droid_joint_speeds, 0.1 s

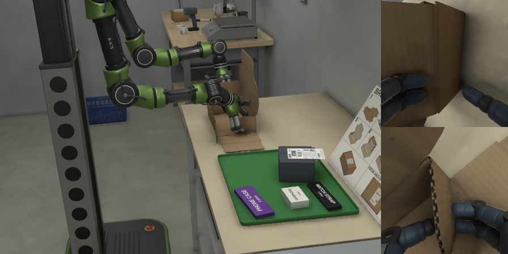R joints -11 0 87 37 -38 107, 585 -95 829, 45 -3 -89, -51 -83 -22, 0, tips 0 1 127, 12 16 129, -12 18 127. L joints 8 13 82 14 -92 -98, 557 153 892, 6 -80 -60, 8 60 -80, 44, tips 0 31 130, 12 -30 130, -12 -30 130. Torso joints 702. Base. Camera 210 -1882 1589, 8 92 -38, 99 -11 -5

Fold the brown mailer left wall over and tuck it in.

[0.00, 0.00, 0.00, 0.00, 0.00, 0.00, 1.00, 0.000, 0.000, 0.000, 0.000, 0.000, 0.000, 0.000, 0.000, 0.000, -0.15, -0.06, 0.10, -0.09, 0.10, 0.13, 0.65, 0.000, 0.000, 0.000, 0.000, 0.000, 0.000, 0.000, 0.000, 0.000, 0.000, 0.000, 0.000, 0.00]
